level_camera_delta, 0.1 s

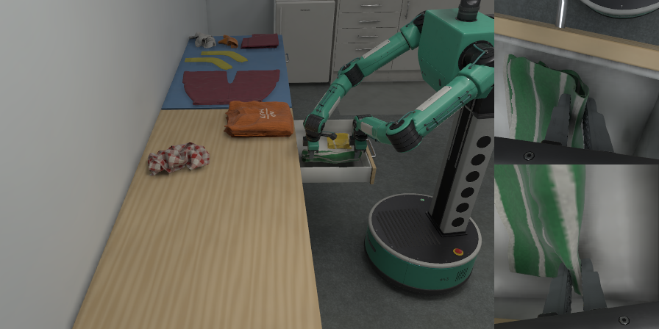R 274 1145 1737, 1 97 25, -3 25 -97, 12. L 486 1145 1734, 0 97 26, -2 26 -97, 15. Base. Camera 1896, -2 57 82, 100 3 0

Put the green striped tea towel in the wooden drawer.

R500521479493500500495 L500521479493500500493 B500500500
